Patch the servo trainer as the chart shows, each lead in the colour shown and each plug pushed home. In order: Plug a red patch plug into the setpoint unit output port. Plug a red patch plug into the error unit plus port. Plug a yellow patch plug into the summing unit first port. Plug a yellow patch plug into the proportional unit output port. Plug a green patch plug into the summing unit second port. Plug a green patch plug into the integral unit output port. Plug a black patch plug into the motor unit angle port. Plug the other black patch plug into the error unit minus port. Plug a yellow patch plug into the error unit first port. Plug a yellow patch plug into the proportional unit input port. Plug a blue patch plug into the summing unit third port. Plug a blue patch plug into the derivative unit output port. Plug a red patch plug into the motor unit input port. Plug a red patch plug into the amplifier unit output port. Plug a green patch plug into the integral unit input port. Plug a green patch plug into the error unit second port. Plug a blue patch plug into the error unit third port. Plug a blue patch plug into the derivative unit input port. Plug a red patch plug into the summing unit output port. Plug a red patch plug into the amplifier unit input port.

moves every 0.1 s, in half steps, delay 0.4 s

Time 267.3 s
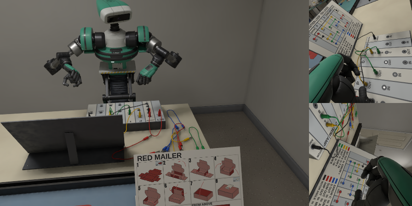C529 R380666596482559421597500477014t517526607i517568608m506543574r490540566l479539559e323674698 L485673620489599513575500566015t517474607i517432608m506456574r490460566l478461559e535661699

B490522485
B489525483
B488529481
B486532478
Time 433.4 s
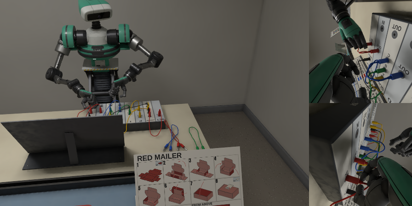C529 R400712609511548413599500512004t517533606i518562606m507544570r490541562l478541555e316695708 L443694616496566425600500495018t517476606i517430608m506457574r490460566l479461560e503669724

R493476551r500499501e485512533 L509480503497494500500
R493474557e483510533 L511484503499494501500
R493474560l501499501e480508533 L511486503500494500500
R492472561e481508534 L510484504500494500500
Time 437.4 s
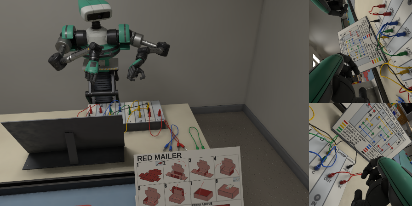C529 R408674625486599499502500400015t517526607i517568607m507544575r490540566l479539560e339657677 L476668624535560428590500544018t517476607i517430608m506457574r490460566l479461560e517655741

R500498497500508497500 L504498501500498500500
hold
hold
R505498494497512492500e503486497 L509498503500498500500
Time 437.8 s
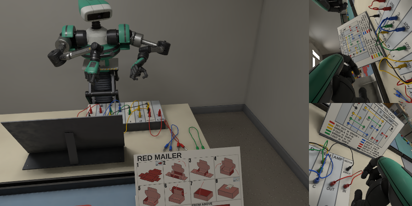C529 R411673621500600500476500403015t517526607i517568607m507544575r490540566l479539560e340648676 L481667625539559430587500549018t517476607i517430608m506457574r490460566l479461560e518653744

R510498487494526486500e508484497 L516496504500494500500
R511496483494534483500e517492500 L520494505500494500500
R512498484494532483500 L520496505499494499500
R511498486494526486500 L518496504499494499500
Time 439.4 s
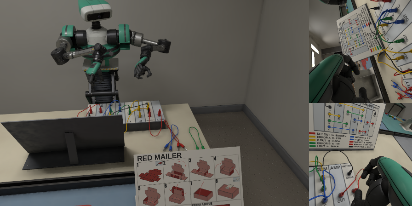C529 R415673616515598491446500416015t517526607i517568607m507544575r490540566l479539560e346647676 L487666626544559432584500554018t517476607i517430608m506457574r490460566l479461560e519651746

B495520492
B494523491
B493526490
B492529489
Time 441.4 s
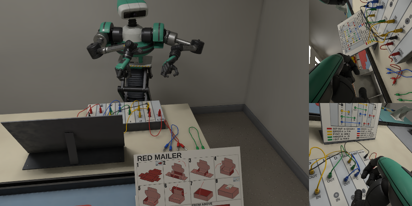C529 R456673635513598488431500428015t517526607i517568607m507544575r490540566l479539560e398647706 L529666631530559425593500537018t517476607i517430608m506457574r490460566l479461560e581651743

B487555478
B486555479
B486555479
B486554479
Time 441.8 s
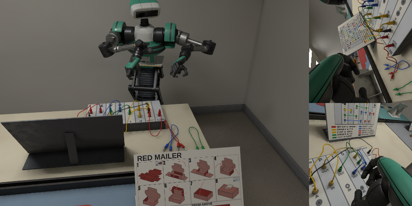C529 R471673639512598487427500432015t517526607i517568607m507544575r490540566l479539560e417647713 L543666631525559423595500531018t517476607i517430608m506457574r490460566l479461560e602651739

B487554479
B487553479
B487552480
B487550480
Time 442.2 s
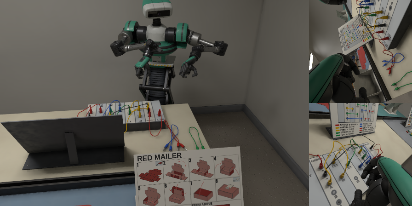C529 R485673643511598486422500437015t517526607i517568607m507544575r490540566l479539560e436647720 L557666630520559422597500525018t517476607i517430608m506457574r490460566l479461560e623651734

B488549481
B488548482
B488546482
B489544482
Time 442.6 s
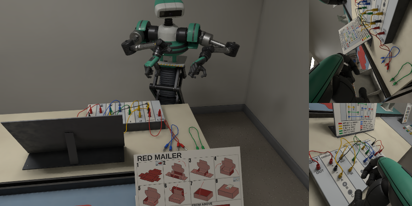C529 R500673645510598486419500442015t517526607i517568607m507544575r490540566l479539560e455647725 L570666628515559421598500519018t517476607i517430608m506457574r490460566l479461560e642651728

B490542484
B490540485
B490537485
B491535486
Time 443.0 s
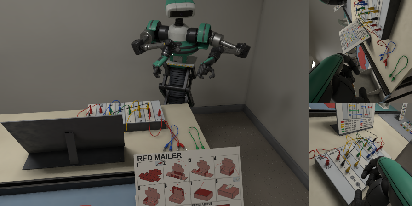C529 R513673647509598485416500446015t517526607i517568607m507544575r490540566l479539560e473647729 L582666625511559420599500513018t517476607i517430608m506457574r490460566l479461560e660651721

B492532488
B492529489
B493527489
B494524490
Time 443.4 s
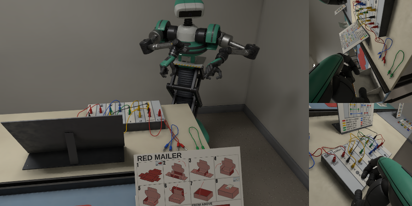C529 R523673647508598485413500450015t517526607i517568607m507544575r490540566l479539560e488647732 L591666623507559420600500509018t517476607i517430608m506457574r490460566l479461560e674651715

B494521492
B495518494
B496515494
B497511495
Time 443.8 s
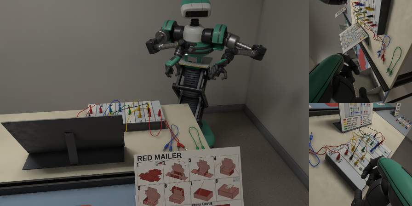C529 R531673647508598485412500453015t517526607i517568607m507544575r490540566l479539560e499647733 L598666621505559419600500506018t517476607i517430608m506457574r490460566l479461560e684651710

B498508497
B499505498
hold
B501504498
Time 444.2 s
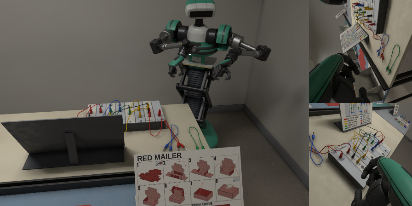C529 R536673647508599485411500455015t517526607i517568607m507544575r490540566l479539560e506647734 L603666619503559419600500504018t517476607i517430608m506457574r490460566l479461560e691651706

B504510497
B507517494
B511523491
B514529488
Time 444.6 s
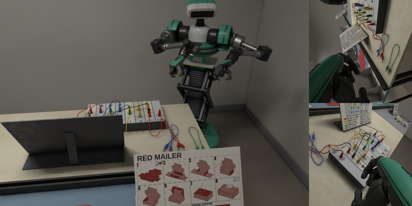C529 R537673647508598484411500455015t517526607i517568607m507544575r490540566l479539560e508647734 L604666619503559419600500503018t517476607i517430608m506457574r490460566l479461560e693651705

B516535485
B518541483
B521546481
B523551479
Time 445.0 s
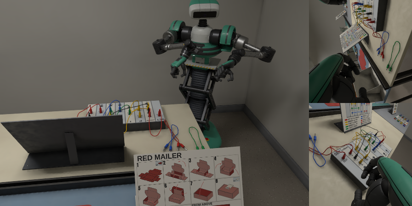C529 R539673642507598484410500457015t517526607i517568607m507544575r490540566l479539560e512647730 L606666612501559419600500501018t517476607i517430608m506457574r490460566l479461560e696651698

B525555477
B527559476
B528561475
B529564473
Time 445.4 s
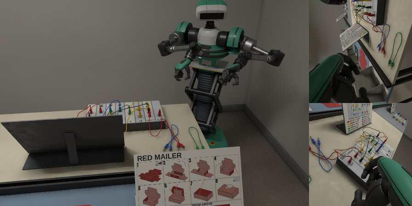C529 R545673630507598484407500462015t517526607i517568607m507544575r490540566l479539560e521647720 L609666597497559419600500496018t517476607i517430608m506457574r490460566l479461560e704651679

B530566472
B531567472
B531567473
B531567473
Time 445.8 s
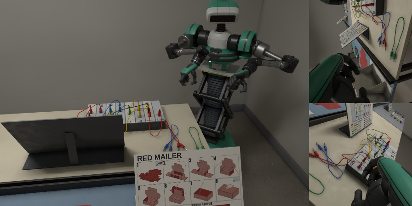C529 R552673613505598483405500469015t517526607i517568607m507544575r490540566l479539560e534647705 L614666575491559420599500489018t517476607i517430608m506457574r490460566l479461560e713651651

B531567472
B530565473
B528562474
B527559476
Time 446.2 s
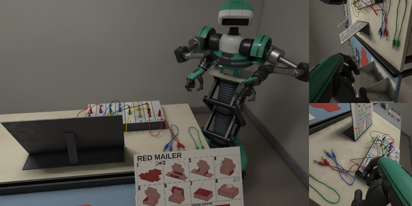C529 R558673593504598483403500477015t517526607i517568607m507544575r490540566l479539560e548647686 L617666550484559421598500480018t517476607i517430608m506457574r490460566l479461560e722651618

B526556477
B524552479
B521547480
B519542483
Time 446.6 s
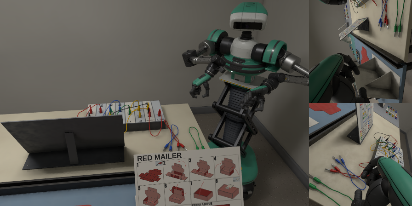C529 R562673573503599483401500485015t517526607i517568607m507544575r490540566l479539560e559647667 L617666526478559422596500473018t517476607i517430608m506457574r490460566l479461560e728651585

B516537485
B514531487
B511524490
B508518493
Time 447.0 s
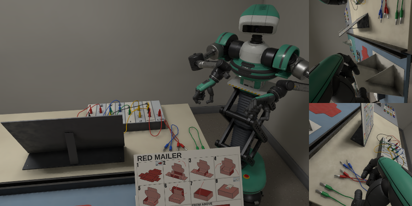C529 R564673557501599483400500491015t517526607i517568607m507544575r490540566l479539560e568647650 L616666506473559424594500467018t517476607i517430608m506457574r490460566l479461560e730651558

B505511495
hold
hold
hold
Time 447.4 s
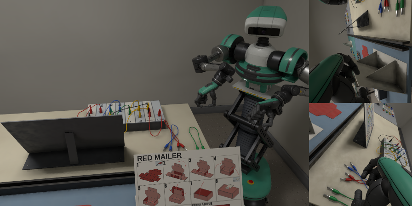C529 R565673547501599483400500494015t517526607i517568607m507544575r490540566l479539560e573647639 L615667495470559425593500463018t517476607i517430608m506457574r490460566l479461560e731651540

R501510501497500500500t499494500i499506500
R506524497494500500500t499491501i499511501
R506538497493500499500t497486508i498515509
R506548500490498499500t498485514i498515516
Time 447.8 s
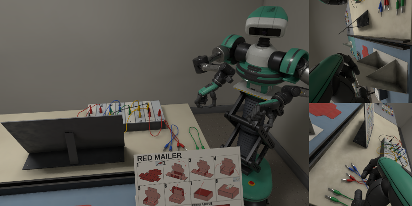C529 R565673547501598483400500495015t517526607i517568607m507544575r490540566l479539560e573647638 L615666495470559425593500463018t517476607i517430608m506457574r490460566l479461560e731651538

R506552500487498499500t499488514i499510513
R506554500487498499500
R506554500487500499500
R506554500487500499500e496530521
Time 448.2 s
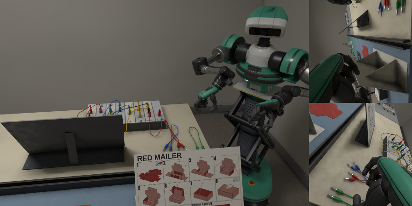C529 R566680547501597478400500494038t515511616i515585618m507544575r490540566l479539560e572652641 L615666494470559425593500463018t517476607i517430608m506457574r490460566l479461560e731651538

R506554500487500499500e496526521
R504552498487498499500t500499499
R503554500489498500500
R503554500489498500500
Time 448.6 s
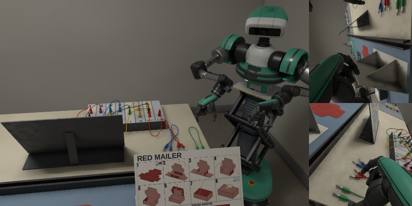C529 R567691546502595470400500494046t515505624i515589624m507544575r490540566l479539560e571658644 L615666495470559425593500463018t517476607i517430608m506457574r490460566l479461560e731651538

R503554500487500499500
R503554500487500499500
R503554500487498499500
R501552501489498497500e502522518
